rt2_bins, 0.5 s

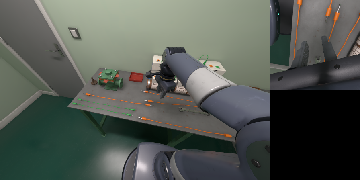R 367 97 1057, -1 2 -100, 87 49 0, 30. Base. Head 12 48. Camera 17 170 1453, 65 14 -74, 21 -98 0

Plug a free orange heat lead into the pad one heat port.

0 94 127 95 180 156 86 186 128 128 128 128 128
